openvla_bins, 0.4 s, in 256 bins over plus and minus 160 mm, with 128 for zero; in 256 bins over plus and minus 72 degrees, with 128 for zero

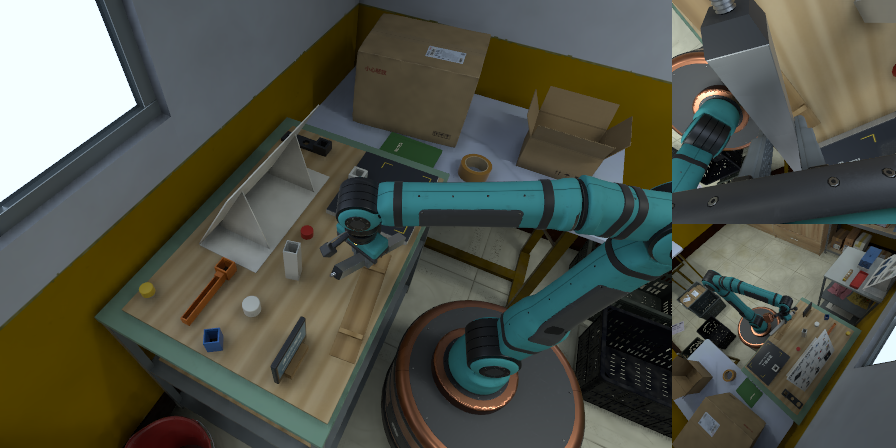R 65 80 964, 9 53 85, -72 -55 42, 25. Base. Camera 959, 4 -63 -78

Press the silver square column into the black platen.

128 60 139 115 130 154 1 128 128 128
